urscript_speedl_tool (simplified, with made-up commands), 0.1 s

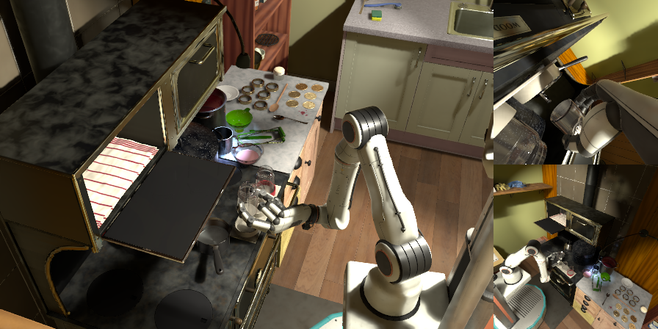R 7 1166 1140, -82 -34 47, -50 0 -87, 60, tips 22 25 177, 34 106 178, 9 107 178, -14 61 80, -31 59 72. Base. Camera 2056, 0 66 75, 100 0 0

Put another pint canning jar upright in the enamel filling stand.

speedl(in_tool([0.008, -0.001, -0.001, 0.00, 0.00, 0.00]), a=5)
rq_move(170)
set_thumb([0.000, 0.000, 0.000])
set_index([0.000, 0.000, 0.000])
set_middle([0.000, 0.000, 0.000])
set_ring([0.000, 0.000, 0.000])
set_little([0.000, 0.000, 0.000])
set_base([0.000, 0.000, 0.00])
